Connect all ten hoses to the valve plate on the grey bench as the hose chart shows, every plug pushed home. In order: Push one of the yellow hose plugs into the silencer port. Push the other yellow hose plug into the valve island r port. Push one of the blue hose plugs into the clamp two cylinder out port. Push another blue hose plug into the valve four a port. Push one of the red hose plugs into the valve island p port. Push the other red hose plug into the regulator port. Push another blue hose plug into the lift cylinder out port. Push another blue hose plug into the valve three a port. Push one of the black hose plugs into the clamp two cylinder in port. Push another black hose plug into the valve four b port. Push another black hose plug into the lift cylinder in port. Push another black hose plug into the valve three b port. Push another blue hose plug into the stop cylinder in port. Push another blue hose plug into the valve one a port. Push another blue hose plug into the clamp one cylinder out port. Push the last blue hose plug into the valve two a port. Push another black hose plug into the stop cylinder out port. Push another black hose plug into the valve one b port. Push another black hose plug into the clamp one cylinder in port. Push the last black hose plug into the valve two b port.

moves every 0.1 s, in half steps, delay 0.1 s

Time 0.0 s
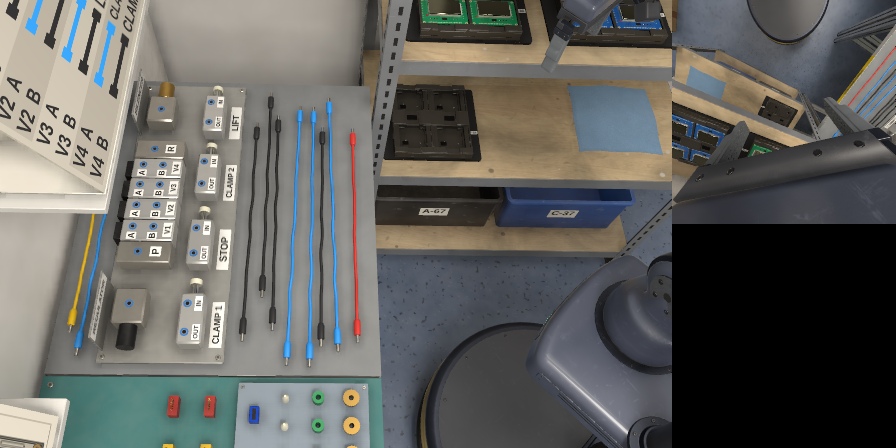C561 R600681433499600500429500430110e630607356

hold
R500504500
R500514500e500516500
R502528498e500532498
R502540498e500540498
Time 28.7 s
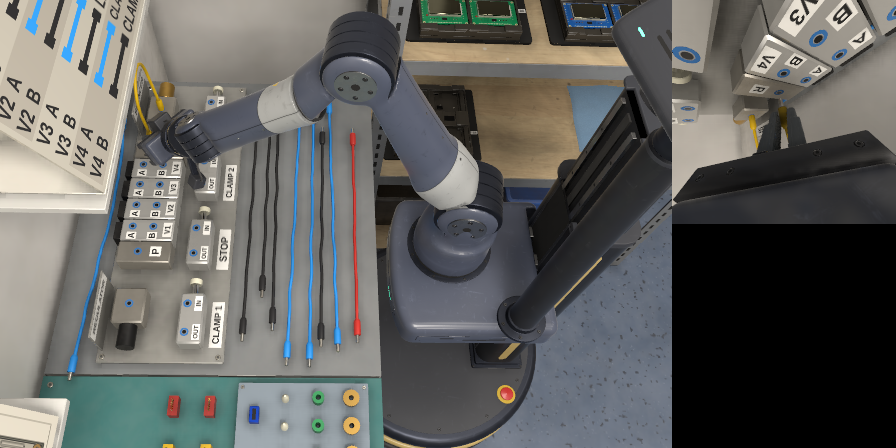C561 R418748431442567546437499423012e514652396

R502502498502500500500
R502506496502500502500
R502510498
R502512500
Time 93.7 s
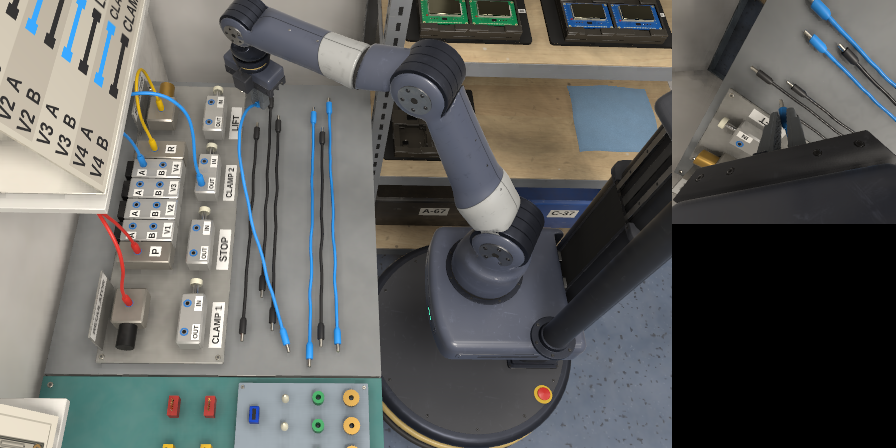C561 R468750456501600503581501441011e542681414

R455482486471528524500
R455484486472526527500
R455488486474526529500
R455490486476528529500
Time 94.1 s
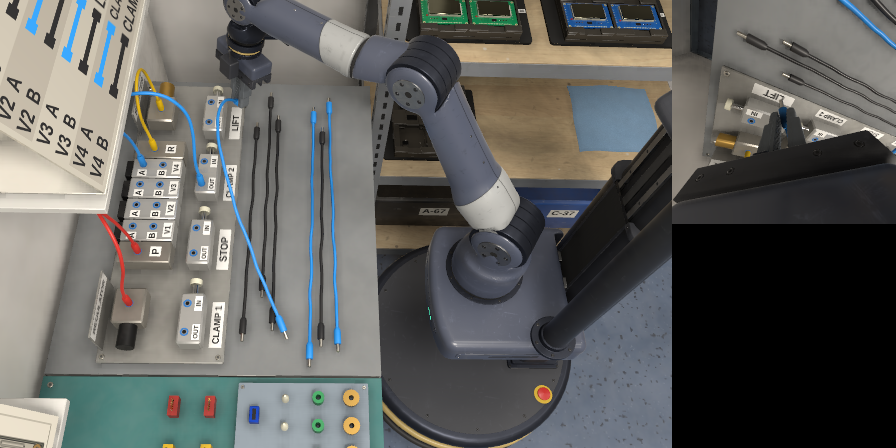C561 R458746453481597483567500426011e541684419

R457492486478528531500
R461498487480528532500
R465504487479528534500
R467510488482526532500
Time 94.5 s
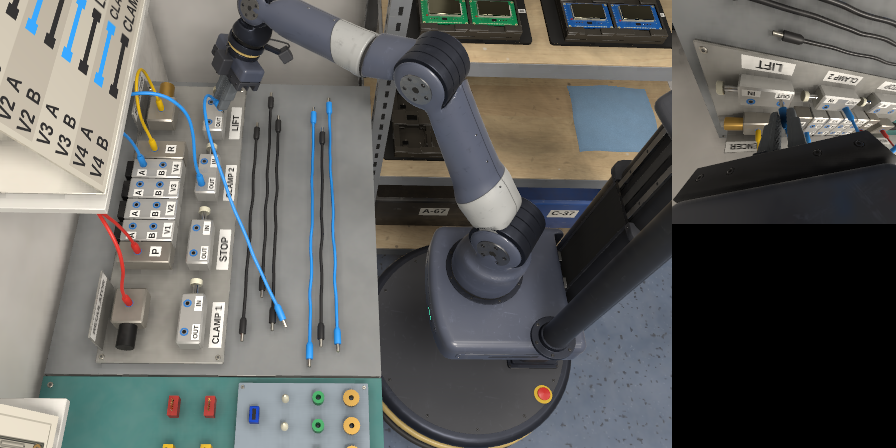C561 R448746451455586475549500413011e544682419

R475512493486522526500
R484510496491518521500
R494506499496510512500
hold
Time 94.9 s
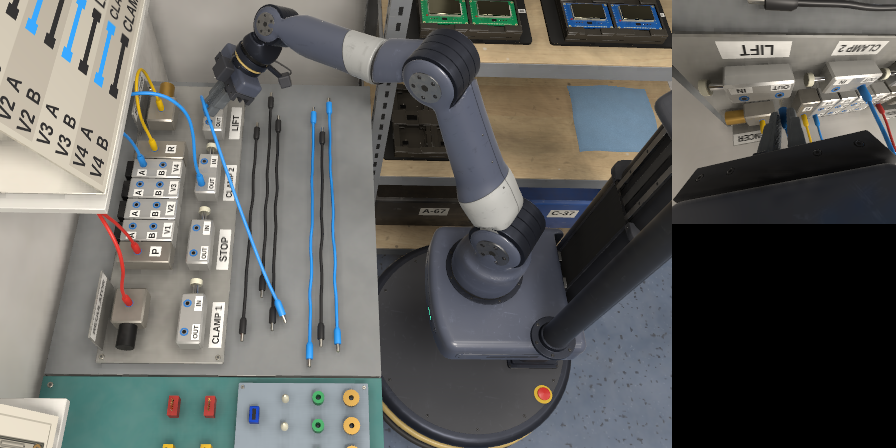C561 R443748449437573476535499406011e547679418

hold
hold
hold
hold
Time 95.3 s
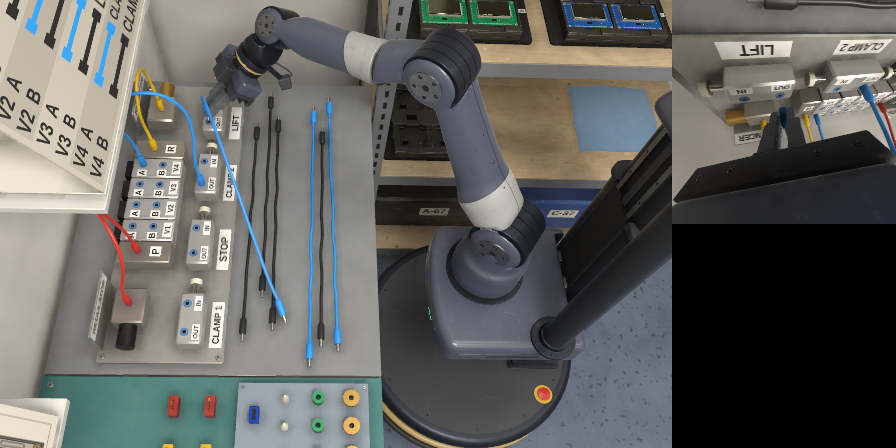C561 R443748449436573476535500406011e547679418

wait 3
R502502498498500502500
R502504498
R502508498
R502510500
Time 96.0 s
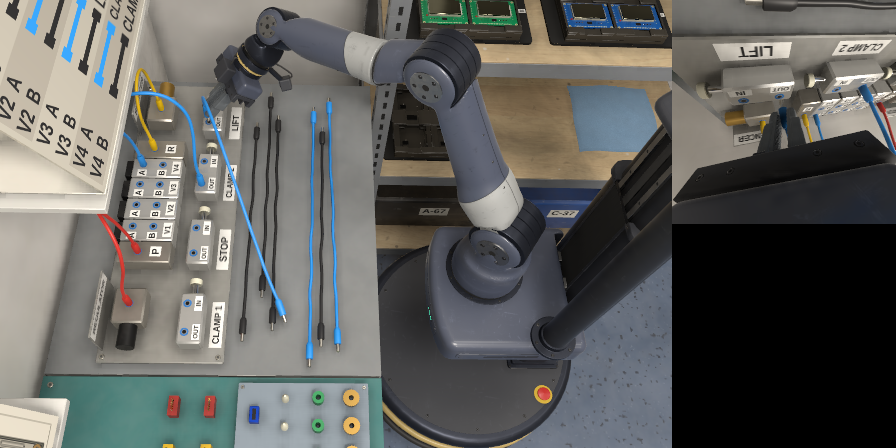C561 R443749449436573475535499406011e547679418

R502514500
R502516500
R502514498
hold
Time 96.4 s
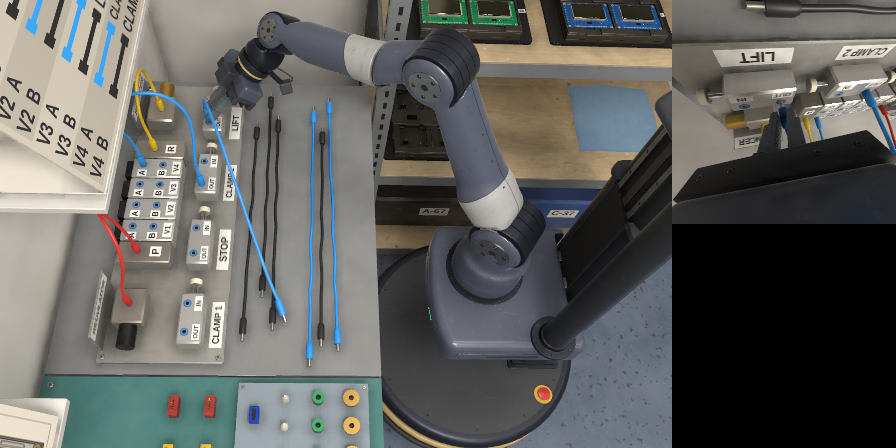C561 R443751449435572476535500406011e547680419

R502508498500500498500
R502504498
R502506498
R502514498
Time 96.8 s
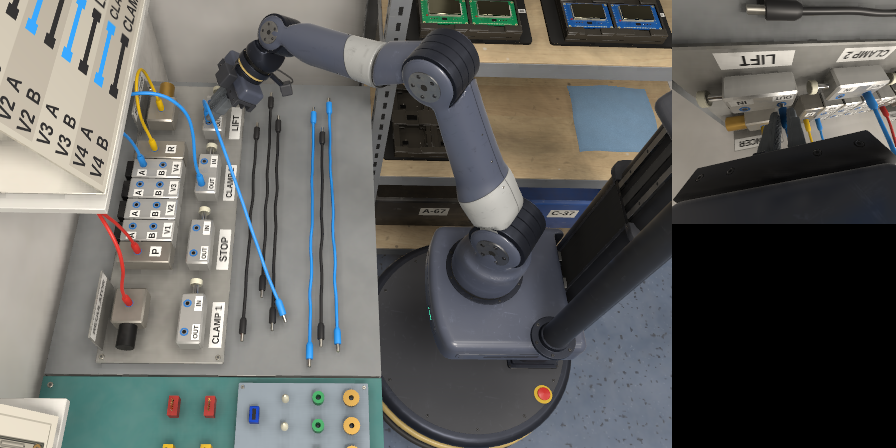C561 R443752449435572476535500406011e547680419

R502524498
R502532498
R500536498
hold
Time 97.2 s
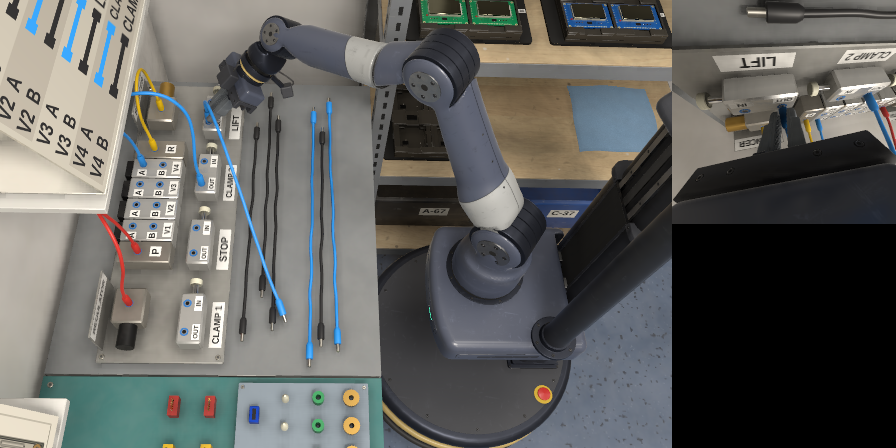C561 R443754449434571476535500406011e546680419

hold
R502516498
R502504498
R502498498
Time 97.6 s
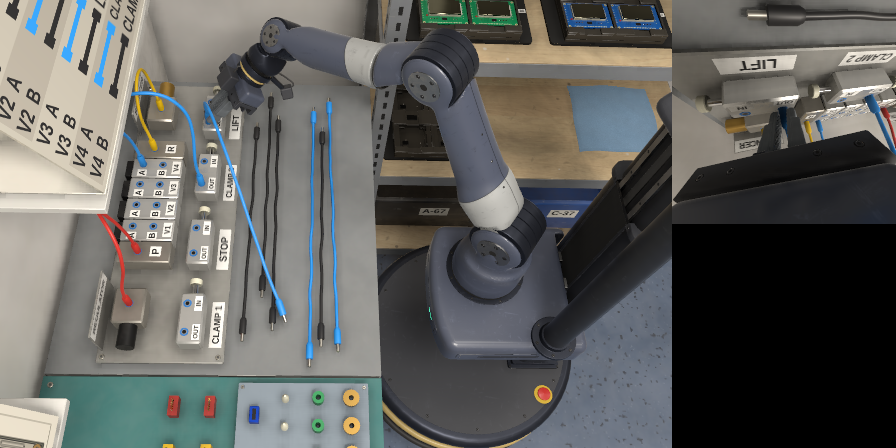C561 R443754449434571476535500406011e546680419

R502494498
R502492498
hold
hold
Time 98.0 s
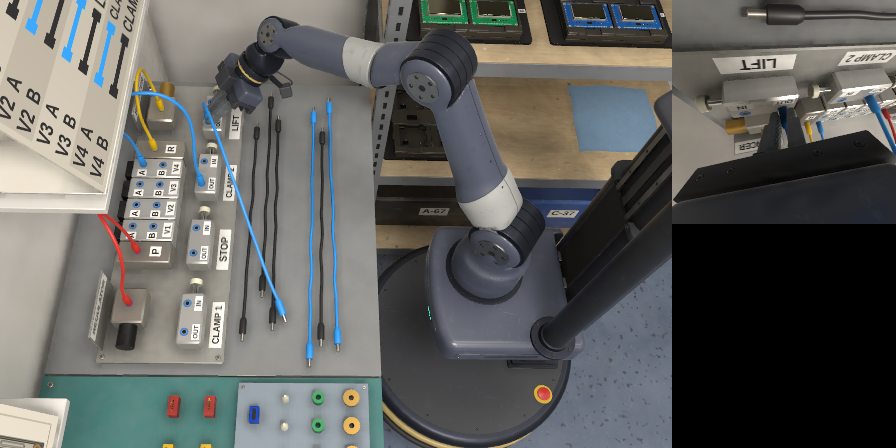C561 R443754449436573476535500406011e546680419

hold
hold
R502494498500500502512
hold
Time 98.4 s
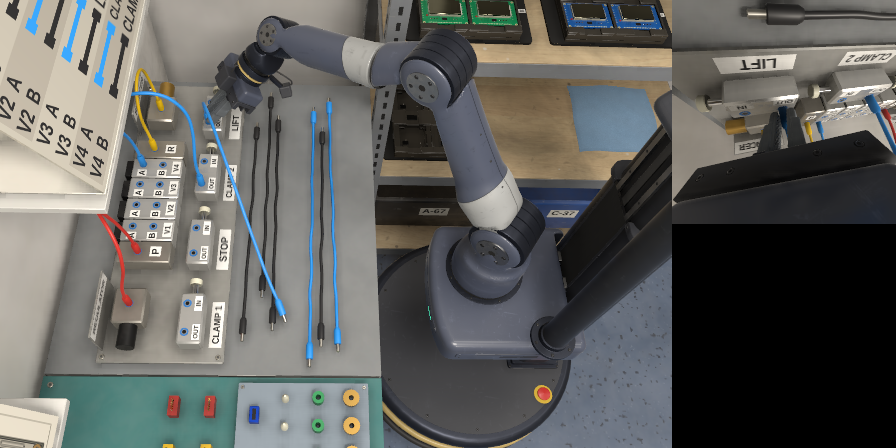C561 R443754449436573476535500406011e546680419

hold
R502500500
hold
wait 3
R514490500503508492500
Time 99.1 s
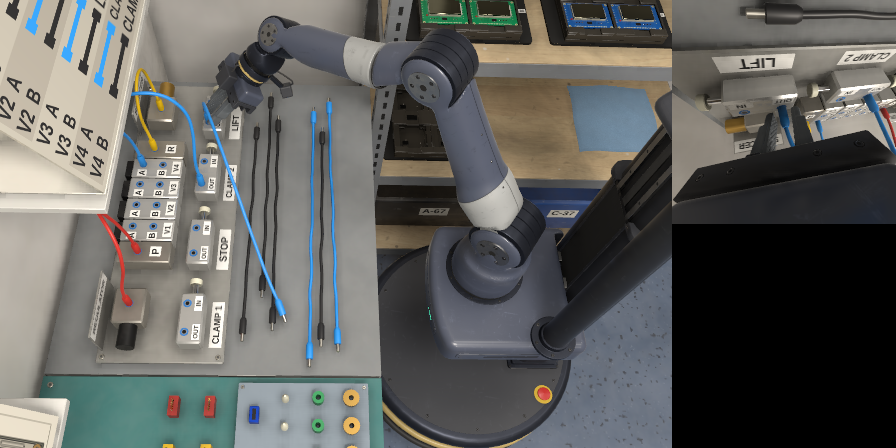C561 R443753449435572476535500406023e546680419

R531480494504516482500
R544474471508524473500
R551476446508532467500
R554478424507536465500
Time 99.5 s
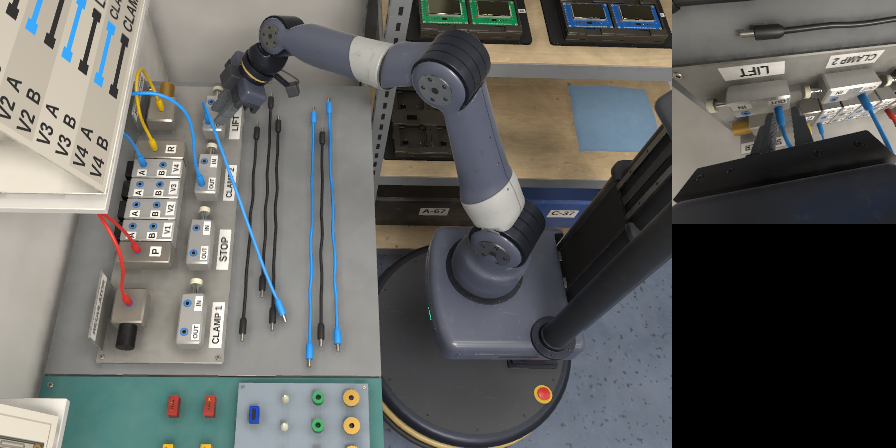C561 R449750447442580485524499403023e551675413

R555484414505536464500
R556490408500536466500
R554494408498536467500
R555496404496538465500
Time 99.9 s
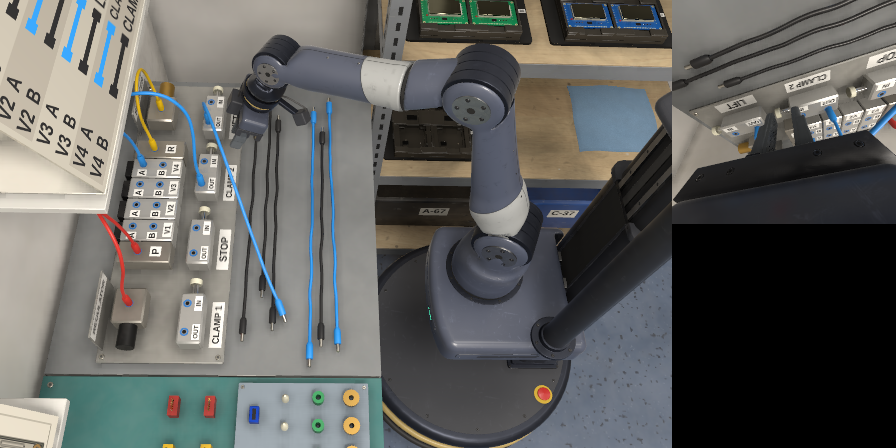C561 R460747428463593500497499400023e559669400

R553498404494538465500
R551502402490538466500
R549506400488538468500
R546510397486540470500
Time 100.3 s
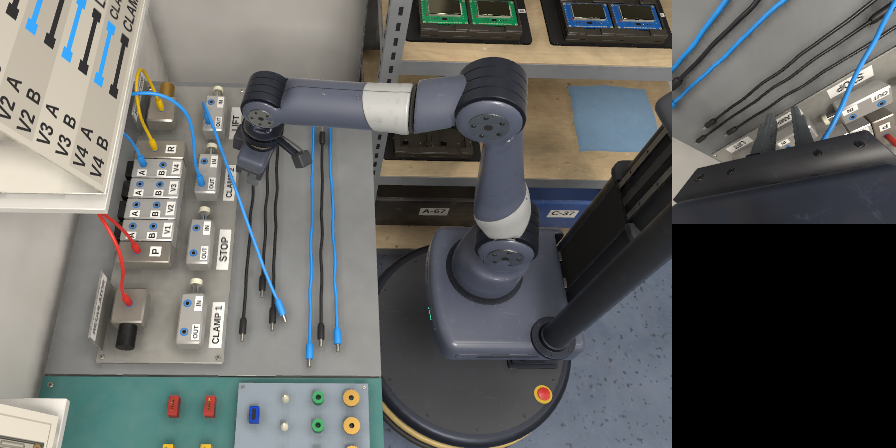C561 R472747407488599503468499405023e560668393

R540512396484540472500
R534516393481542473500
R528520391481542475500
R522524390479544477500
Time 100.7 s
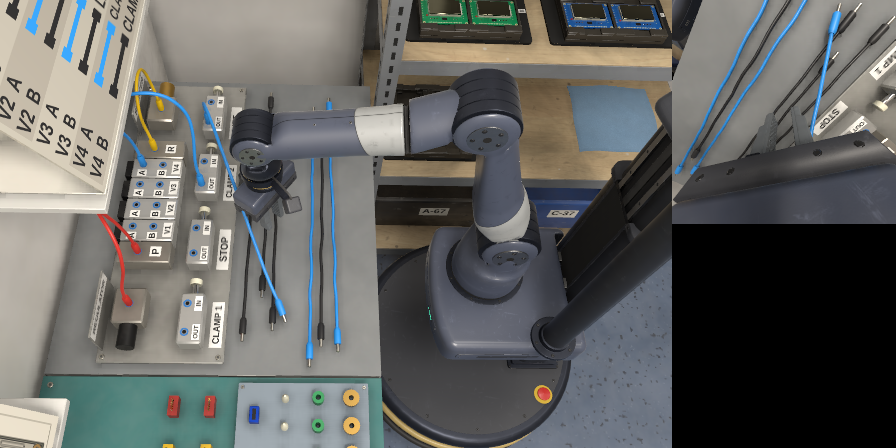C561 R480749385508599493440499420023e557669389

R518528393477544479500
R514530393474544483500
R511528399476542485500
R506524420479534489500
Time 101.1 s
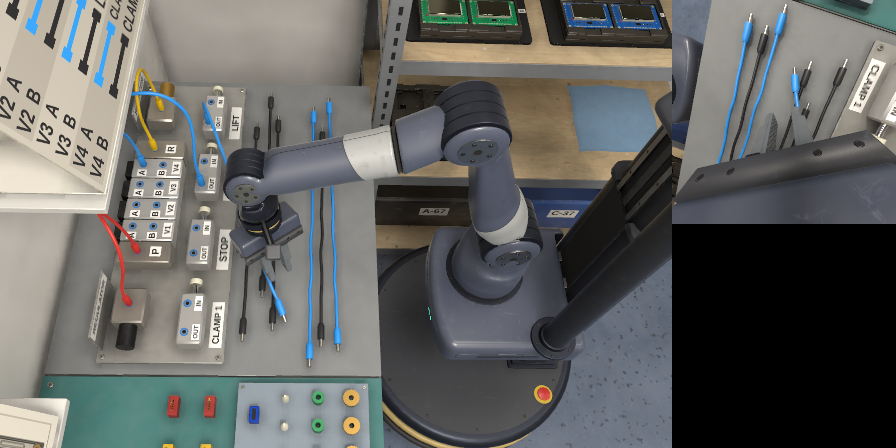C561 R484755361517595473417499444023e553671385

R503516446485524494500
R502508472490514497500
R501502490
hold
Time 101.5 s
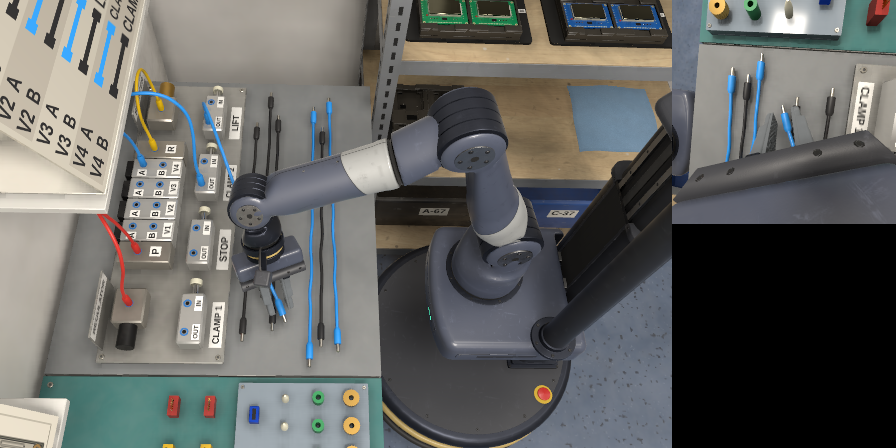C561 R485759348516590460408500461023e552671383

hold
hold
R501508506498498500500
R501518510498496500500
R501522510
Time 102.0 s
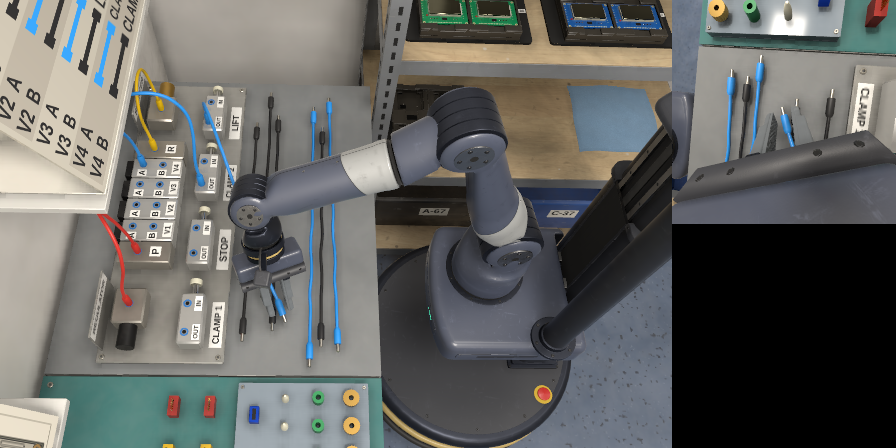C561 R485760348517590459408499461023e551672383

R499522510
R497516508
R499508504
R501508504
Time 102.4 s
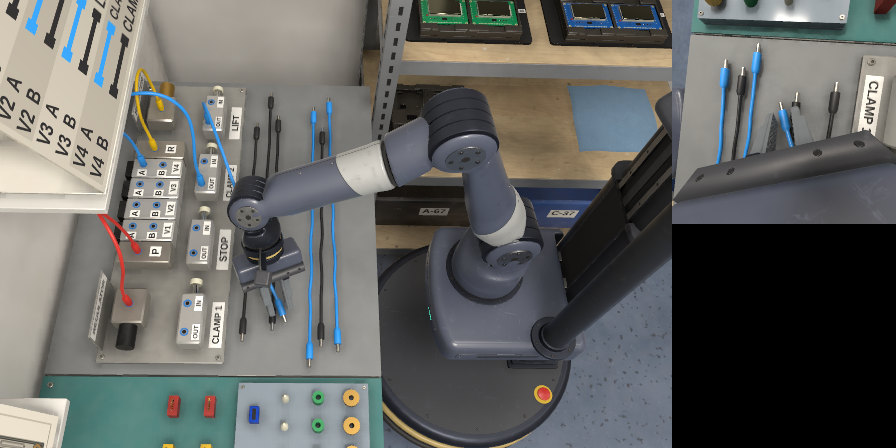C561 R485764350517589458408499460023e549673384

R501508504500500498477
hold
hold
hold
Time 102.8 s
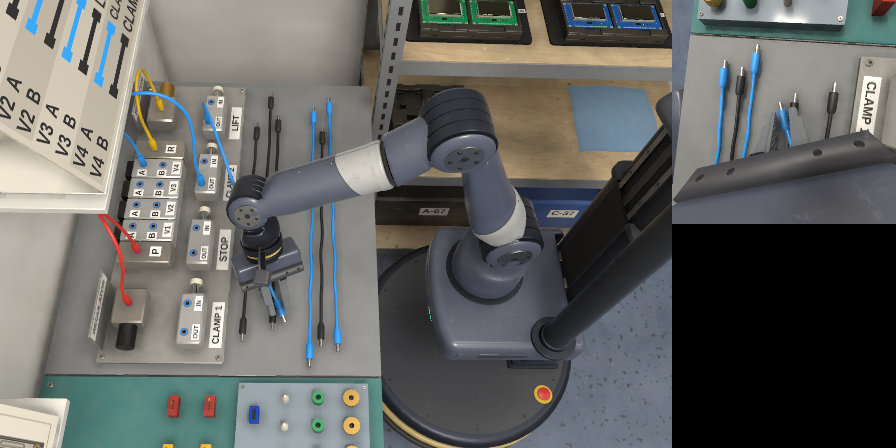C561 R484764350517589457408498460013e549673384

hold
hold
hold
R501492510508498501500
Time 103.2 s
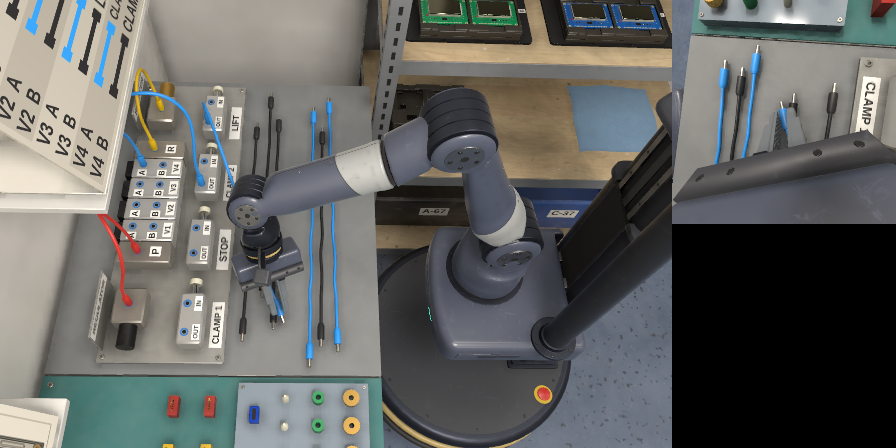C561 R484764350517589457408498460011e549673384

R493472519512494504500
R467452534519488509500
R445446553528484514500
R429452565534484519500
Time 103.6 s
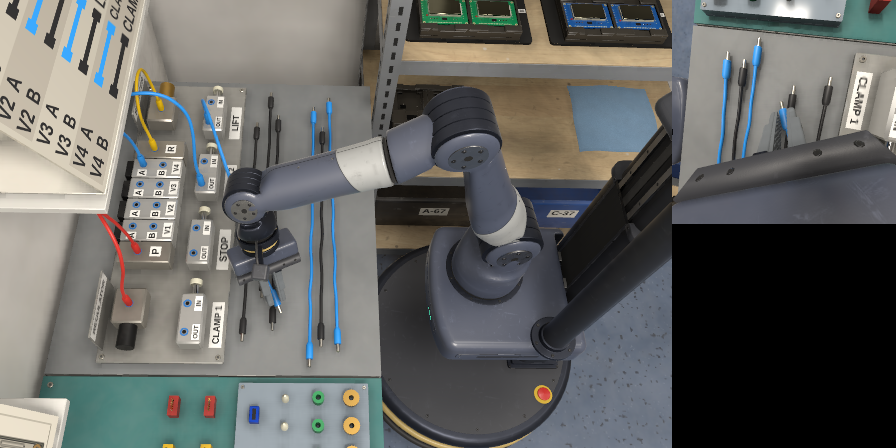C561 R481758354516593466411499455011e550672384

R420462572535484523500
R416468576535484523500
R414472575535484525500
R414474575533486526500
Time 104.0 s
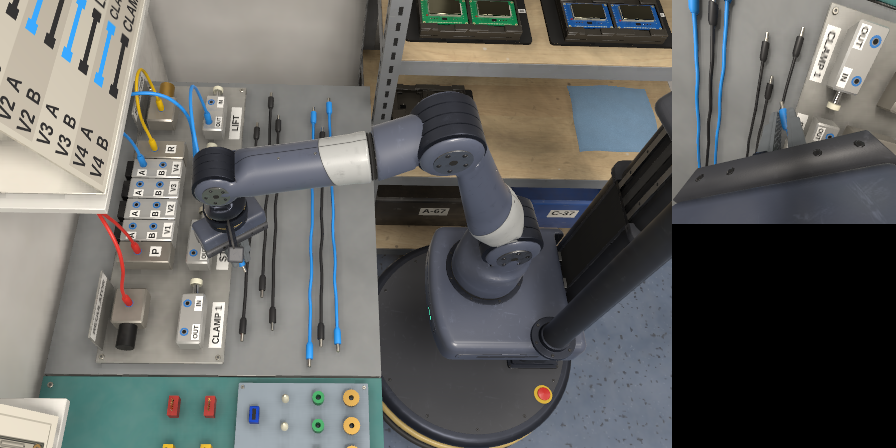C561 R464750369504600492417499444011e545675384

R412478575533486526500
R410482575533486526500
R410484575531486528500
R408488575530486530500
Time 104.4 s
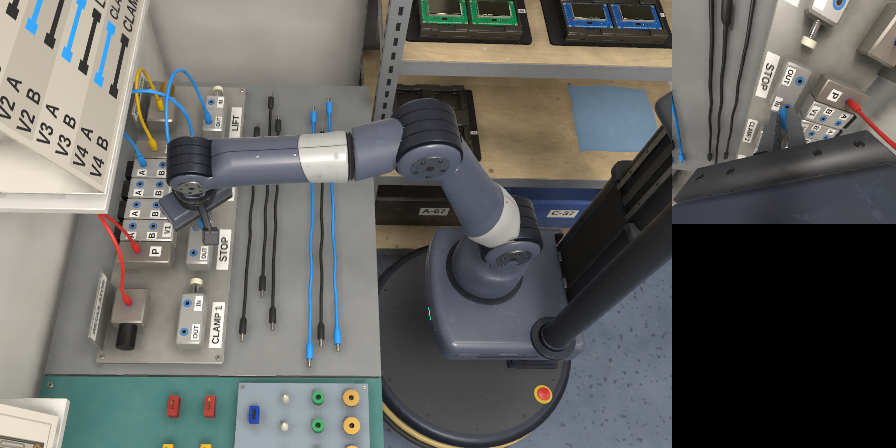C561 R445745385485598516424499436011e538680384

R408494573530486530500
R408504569530484532500
R417514564528484532500
R437522548523488527500
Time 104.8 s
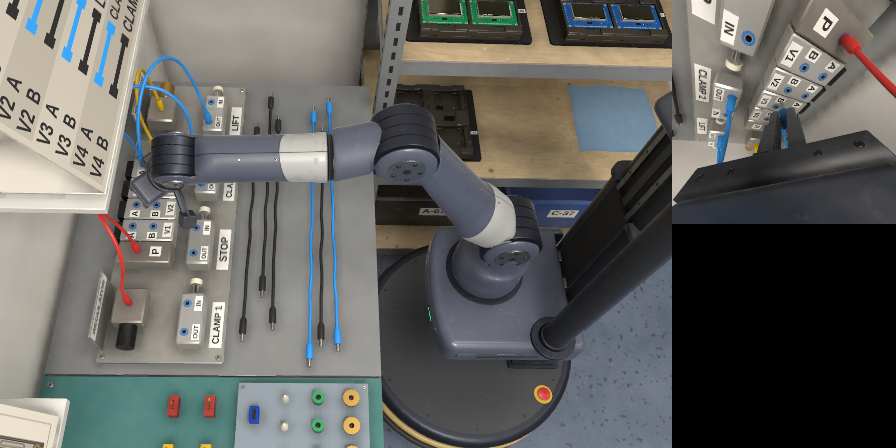C561 R425744401462586534431498427011e531684386

R462522531516490520500
R484512516509494511500
R497504506
R500500500
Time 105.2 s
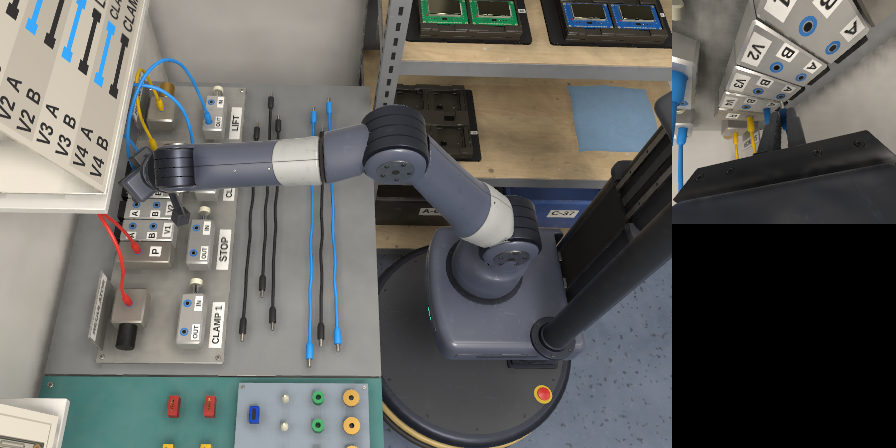C561 R415748409448575541437498423011e529687387

hold
hold
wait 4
R504498502
hold
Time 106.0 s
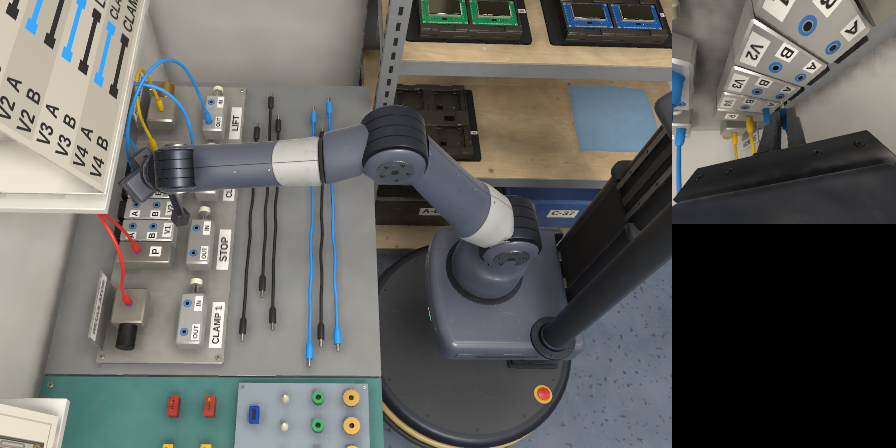C561 R415749409448575541437498423011e528687387

hold
hold
R502500500500500498500
R502504502499500496500
R500510502
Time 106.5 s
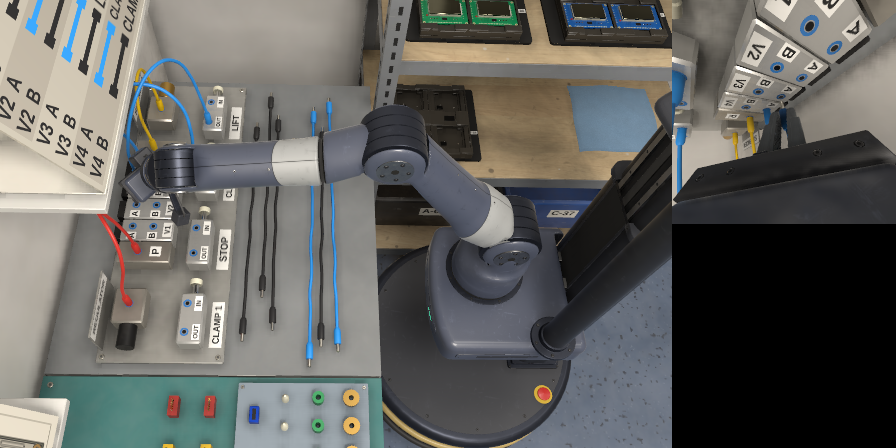C561 R415749409448575541437499423011e528687387

R502512502
R502516500
R502516500
R504514501
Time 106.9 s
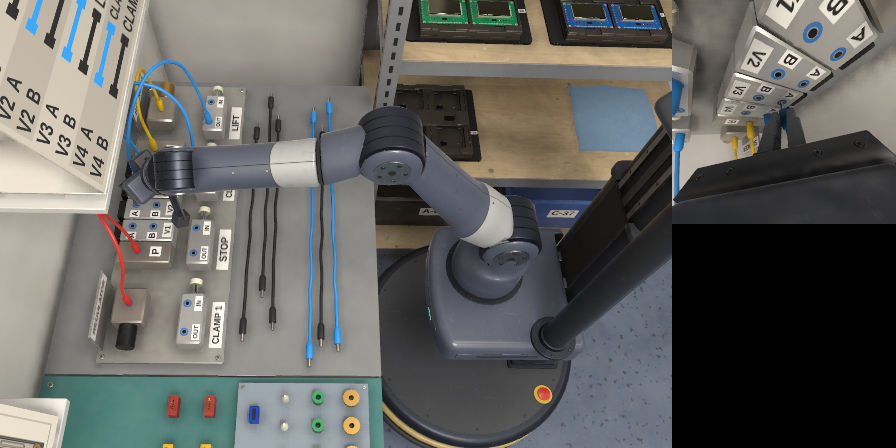C561 R415752409448575541437499422011e527688387

hold
hold
R504518502
R504528502
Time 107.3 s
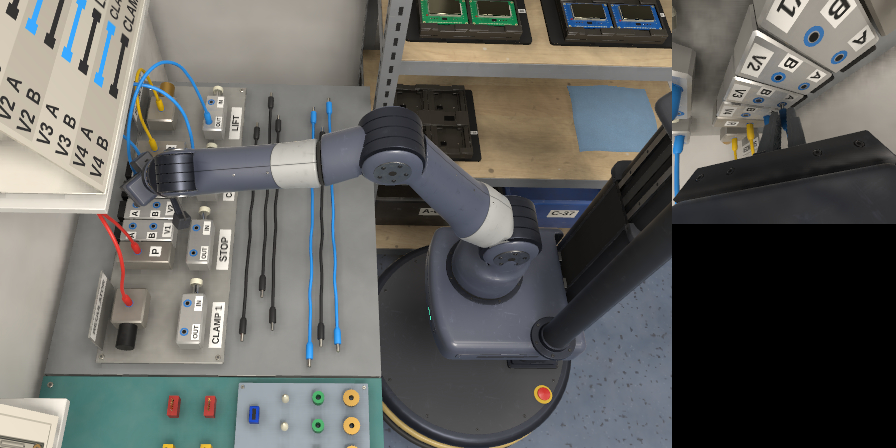C561 R415752409448575541437498422011e527688387

R504530502
R502536502
hold
hold
